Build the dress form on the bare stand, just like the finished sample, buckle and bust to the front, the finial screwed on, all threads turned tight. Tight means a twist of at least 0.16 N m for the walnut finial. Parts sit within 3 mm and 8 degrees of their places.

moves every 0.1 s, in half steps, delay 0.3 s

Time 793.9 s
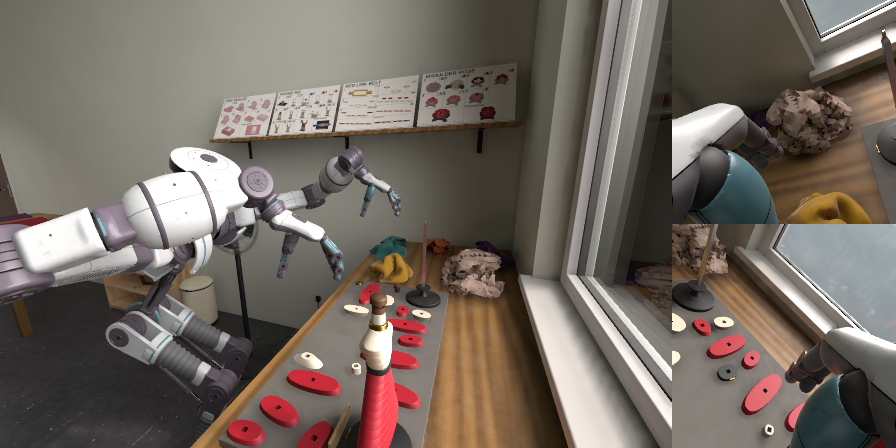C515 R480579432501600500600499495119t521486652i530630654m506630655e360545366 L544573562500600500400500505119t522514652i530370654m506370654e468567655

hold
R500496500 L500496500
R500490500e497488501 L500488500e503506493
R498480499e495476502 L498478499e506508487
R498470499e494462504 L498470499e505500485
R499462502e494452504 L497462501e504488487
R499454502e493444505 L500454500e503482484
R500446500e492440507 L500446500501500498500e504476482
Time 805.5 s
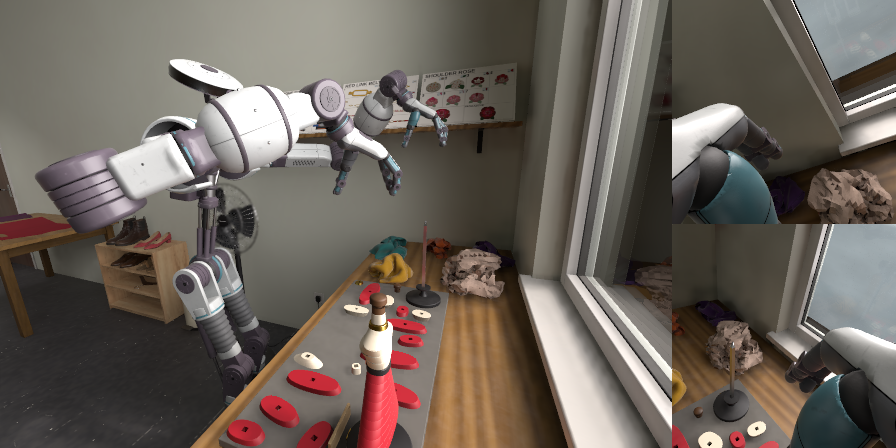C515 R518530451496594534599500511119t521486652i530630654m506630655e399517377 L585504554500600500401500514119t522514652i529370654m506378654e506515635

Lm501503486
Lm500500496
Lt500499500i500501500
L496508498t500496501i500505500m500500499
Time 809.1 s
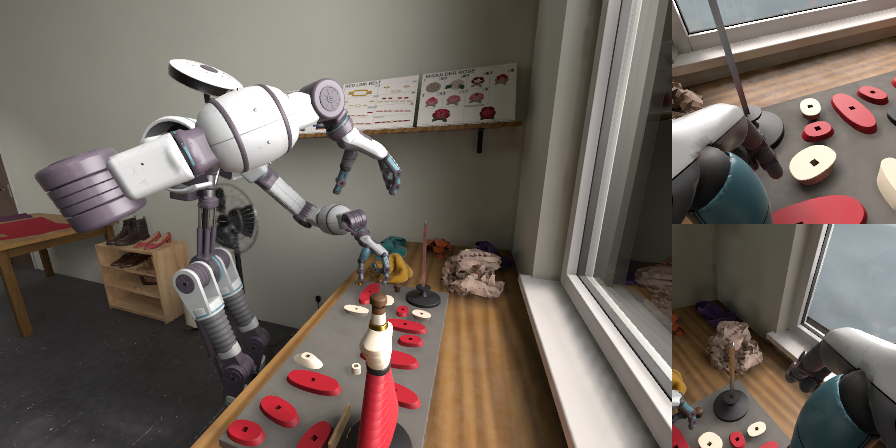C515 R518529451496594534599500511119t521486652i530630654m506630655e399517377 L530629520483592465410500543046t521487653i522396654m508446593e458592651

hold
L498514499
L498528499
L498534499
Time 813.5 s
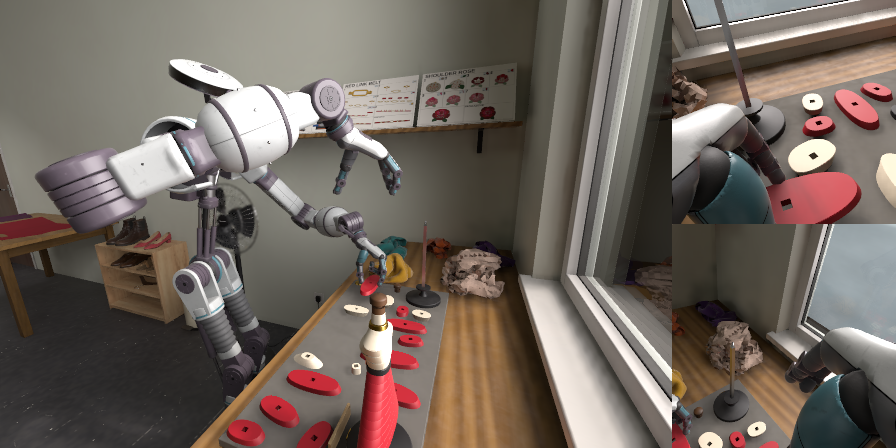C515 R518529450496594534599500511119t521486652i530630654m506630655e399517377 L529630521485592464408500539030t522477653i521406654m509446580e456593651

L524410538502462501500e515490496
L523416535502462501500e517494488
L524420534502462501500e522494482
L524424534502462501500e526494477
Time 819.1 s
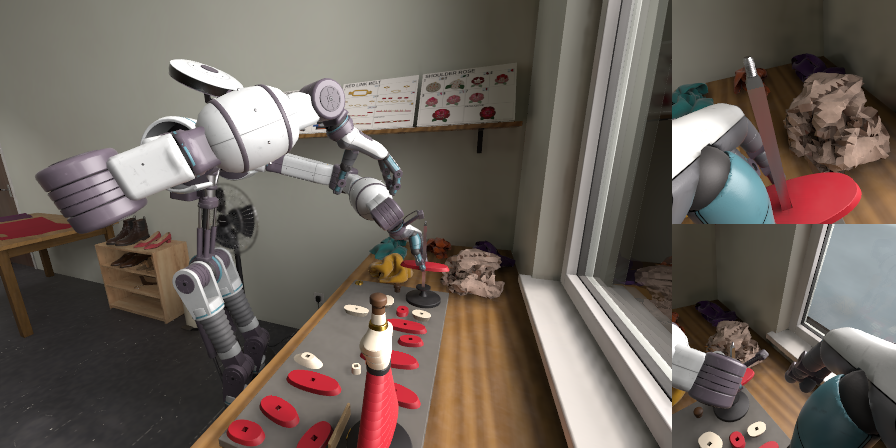C515 R518529451496594534599500511119t521486652i530630654m506630655e399517377 L574609504536592485462500408031t521477653i521406654m509445579e508539592

L500544500e492520494
L500530500e494514495
L500514500e496506498
L500504500
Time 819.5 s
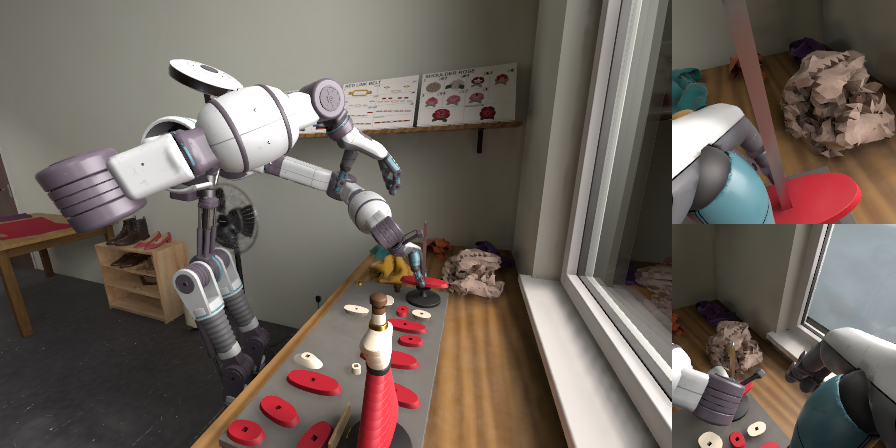C515 R518529450496594534599500511119t521486652i530630654m506630655e399517377 L573623504536592485462500408031t521477653i521406654m509445579e505546590

L500504500
hold
hold
Ri499500500m500492500
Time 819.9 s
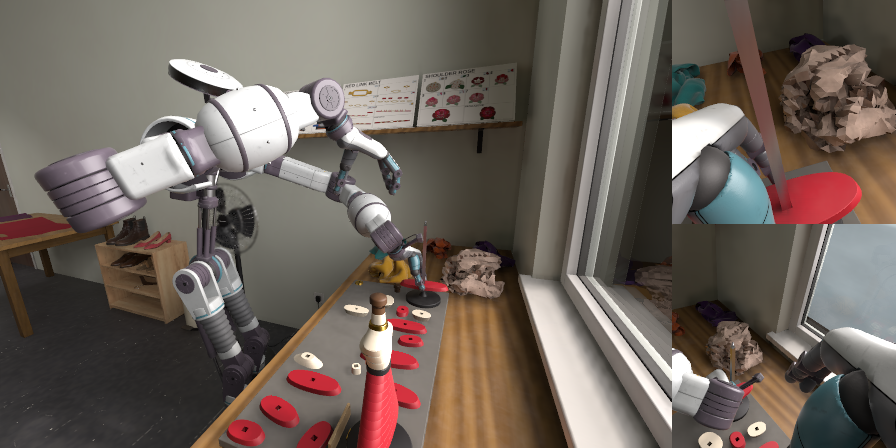C515 R518529451496594534599500511119t521486652i530630654m506630655e399517377 L573626504536592485462500408031t521477653i521406654m509445579e504548589

Ri496500500m500468494
Ri493500499m501439471
Ri493500499m502438446
Rm502463453
hold
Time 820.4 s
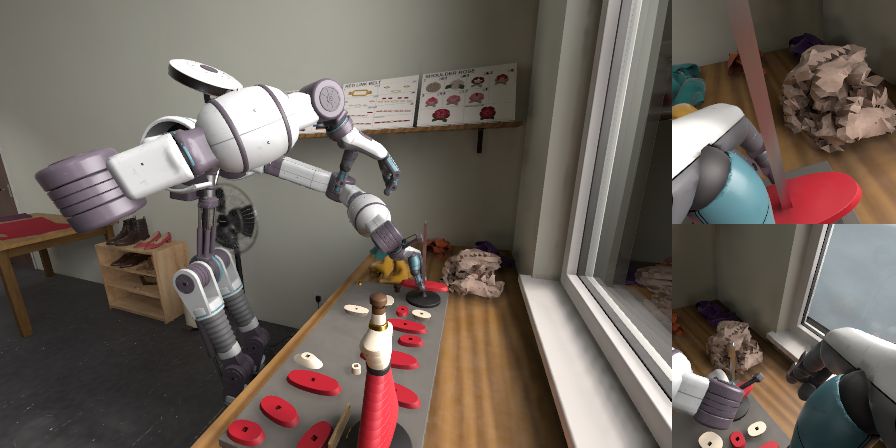C515 R518529451496594534599500511111t521486652i527629653m506606651e399517377 L573626504536592485462500408031t522477653i521406654m509445579e504548589

Rm501497491
Rm501499493
hold
R498500499t500502501i500492502 Lt502487498i502513498
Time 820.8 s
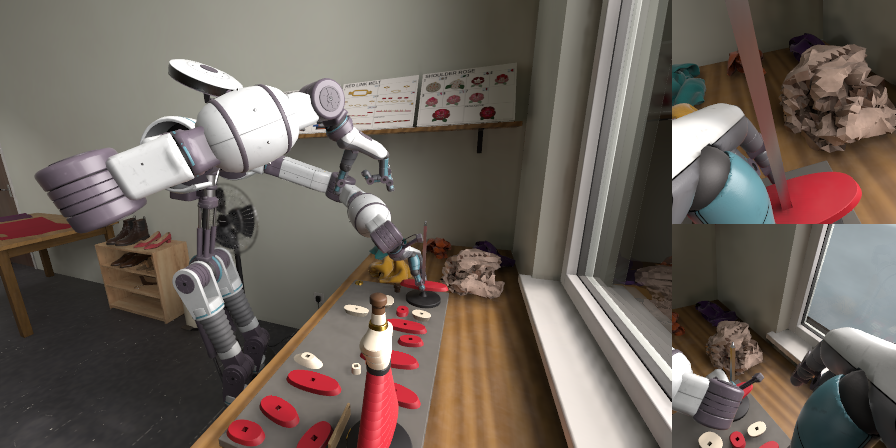C515 R518529451496594534599500511086t521486652i522629653m508555599e399517377 L573626504536592485462500408031t522477653i521406654m509445579e504548589

R490502493500502500500t500505501i500488502 Lt501496500i501505500
R477506487500506500500t500508501i500487501 L500502500t500501500i500499500
R459512474500512500500t500510501i500489500 L500500500
R439520464500518500500t500511501i500490500 L500498500i500499500
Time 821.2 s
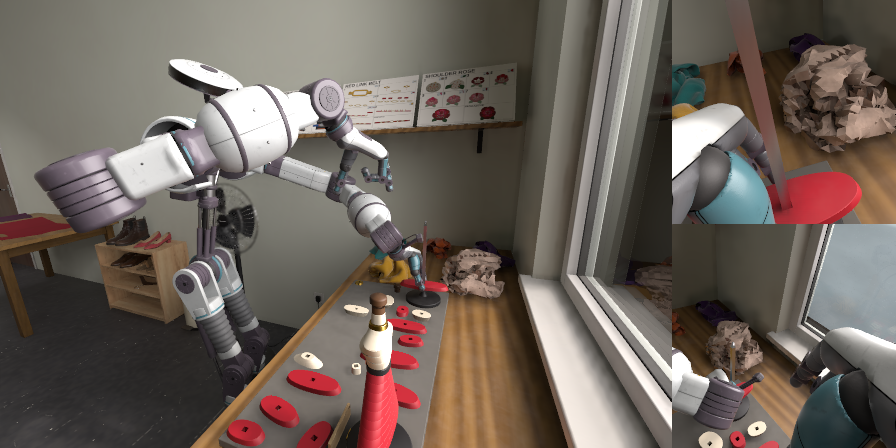C515 R518529450496594534599500511082t521487652i522624654m509555593e399517377 L573626504536592485462500408031t522477653i522406654m509445579e504548589

R420530453500526500500i500494500 L495488502t500501500
R408538447502532501500i500494500 L488476506t500503500i500497500
R405542444502536501500t500502498i500495500 L482462514t500508500i500493500m500501504
R407544444501538498500t500505499 L478452527t500506500i500494500m500501508
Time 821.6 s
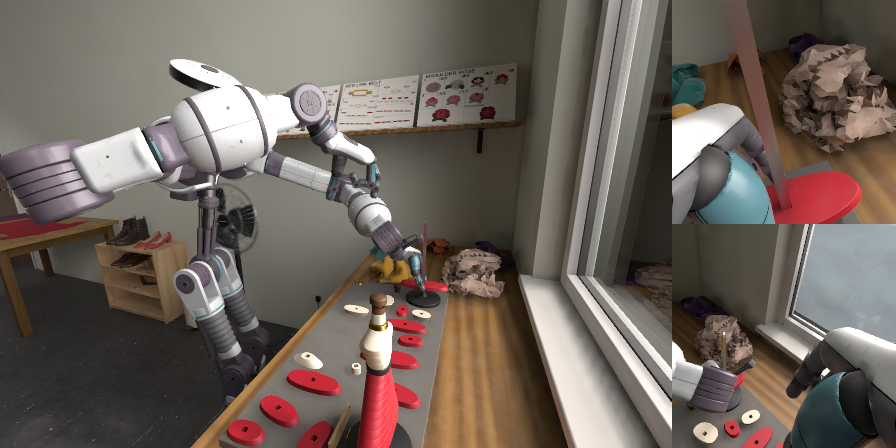C515 R509533445499594534600500501061t522500656i522609654m509555593e387513375 L573626504536592485462500408034t522479653i522404655m509445579e504548590

R413548445500540500500t500509499i500498500 L477442544i500498500m500502509e511470561
R417550447502540501500t500501500i500499500e383426537 L476436564m500500508e512464577
R425552449502540501500t500508501i501490500m500500499e402442538 L476432577m500499506e508462590
R431554449500540500500t500502500i500499500m499500500e418452536 L476432584e502466594
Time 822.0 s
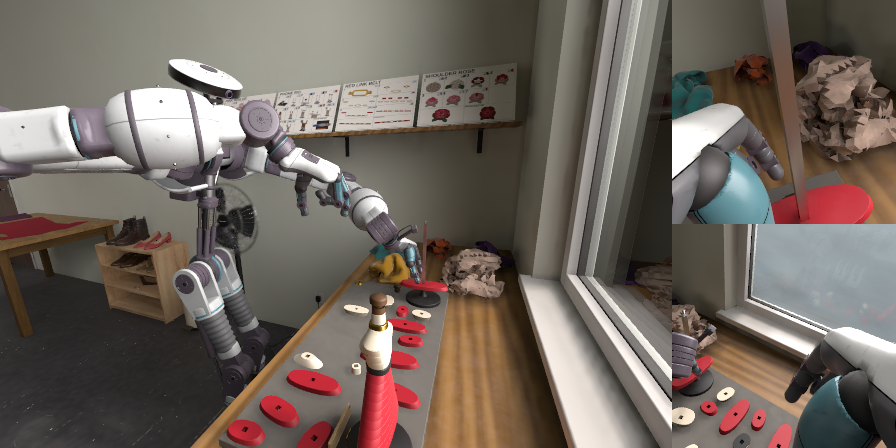C515 R490541433509594534597499476053t522506653i522604654m509555593e356497376 L569617508536592485461500408043t522485653i522398655m509446585e505546595

R438558448500540500500t500504500m500500501e439464531 L474428587e497464594
R448566451500540500500m500500501e457480521 L471430588m500500501e493464594
R464574454499540502500t499502500e483504507 L469434587e489464592
R484580459497540501500 L468436586e485464592
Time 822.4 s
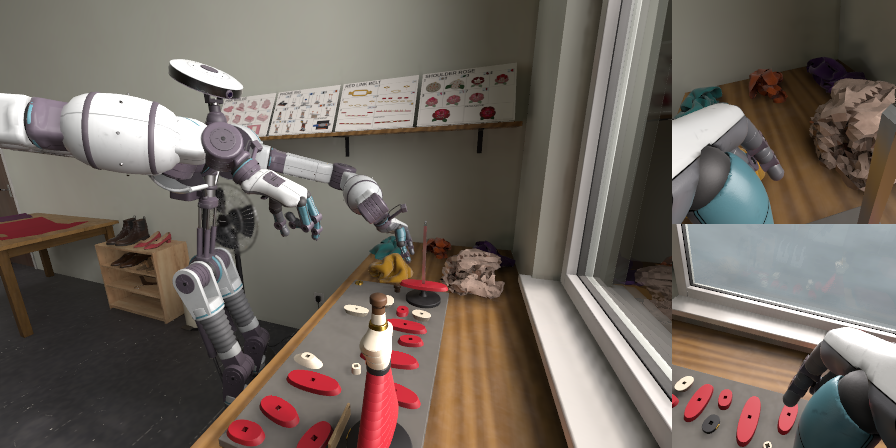C515 R475552423519593532586500450045t522512654i522599655m508555592e335483384 L565603523537592485461500408043t522486653i522399655m509445592e507539612

R513582468497540501500t500501500 L465438587e481466591
R536580480498542499500 L462438588e476466593
R554576493499542502500 L460446589e470470592
R565570502497540501500 L457446590e465470592
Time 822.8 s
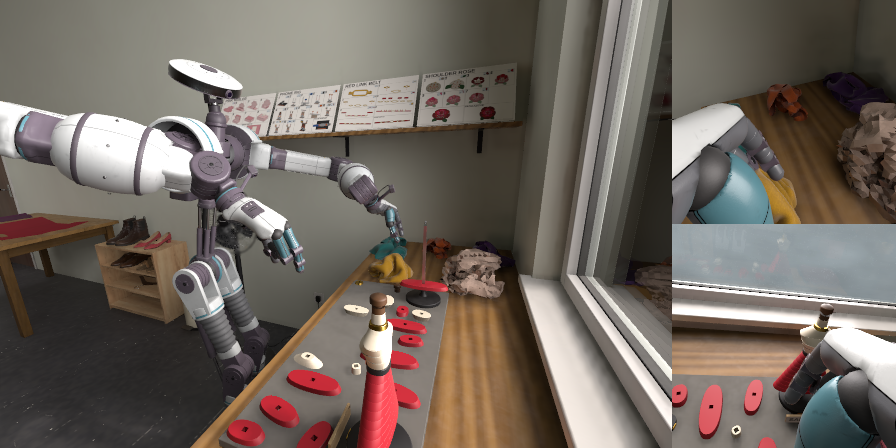C515 R469567413527593526569500427045t521513653i522602654m509555593e329483386 L558589541537592485461500408043t522486653i522399655m509446593e505532631

R573564510497540501500 L452452592e459470591
R577562515497542501500 L444458593e454474591
R582558519497542501500 L443460592e448474590
R583560522497540501500 L443466588e443478586
